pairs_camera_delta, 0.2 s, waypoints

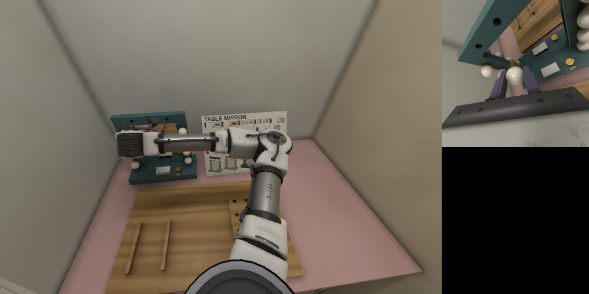R -301 -16 619, -35 -4 94, 86 38 34, 34. Base. Head 15 42. Camera 669, 0 -74 -67

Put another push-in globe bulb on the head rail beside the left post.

position x=-33 y=-29 z=-7 rotation rx=+8.3 ry=+0.0 rz=+0.5 grip=-34 | base forward=+0 left=+0 turn_left=+0.0
